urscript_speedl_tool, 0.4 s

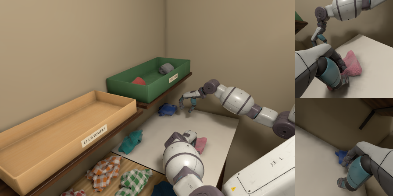R 246 638 1198, -17 98 12, -78 -20 60, 40, tips 22 28 153, 30 88 154, 5 89 154. L 215 714 865, 18 92 34, -44 39 -81, 13, tips 23 -45 151, 30 -77 154, 6 -78 154. Base. Camera 1518, -2 41 91, 100 5 0

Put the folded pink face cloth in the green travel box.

speedl(in_tool([0.000, 0.000, 0.000, 0.00, 0.00, 0.00]), a=5) # right
rq_move(169) # right
set_thumb([0.000, 0.000, 0.000]) # right
set_index([0.000, 0.000, 0.000]) # right
set_middle([0.000, 0.000, 0.000]) # right
speedl(in_tool([-0.001, -0.055, -0.074, -0.05, -0.02, -0.04]), a=5) # left
rq_move(255) # left
set_thumb([0.000, -0.003, 0.001]) # left
set_index([0.001, 0.003, 0.002]) # left
set_middle([-0.001, 0.003, 0.000]) # left
set_base([0.000, 0.000, 0.000])
